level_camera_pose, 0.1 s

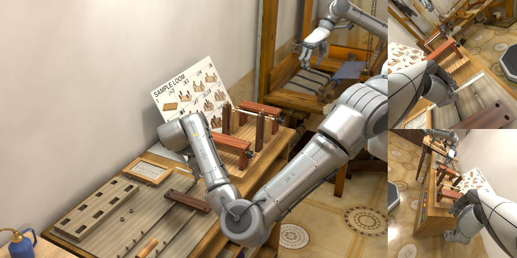R 469 675 1649, 0 100 0, -88 0 -48, 43, tips 14 21 134, 25 80 136, 7 80 135, -11 43 71. L -4 839 1137, 0 100 0, -53 0 -85, 3, tips 17 -41 134, 26 -60 136, 7 -61 135, -11 -44 64. Base. Camera 1678, -1 51 86, 100 2 0
R617669662500600500412500452043t500500500i500500500m500500500r500500500 L499710534500600500447500415003t500500500i500500500m500500500r500500500 B500500500

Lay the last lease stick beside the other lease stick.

L500696535501600501447501415000t501489496i498507497m499505497r500499497
